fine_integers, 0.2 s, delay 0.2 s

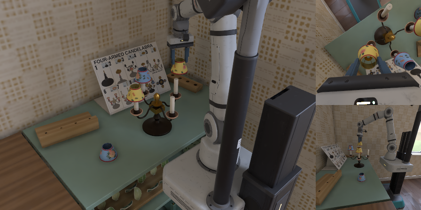R 476 -181 328, -1 0 -100, 40 92 -1, 54. Base. Camera -419 694 928, 64 -53 -56, -64 -77 -1
47561,-18148,32825,-6374,-30712,79,5365,0,0,0

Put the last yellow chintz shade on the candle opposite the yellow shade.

47623,-16338,30912,-6211,-30765,70,4999,-5,0,1
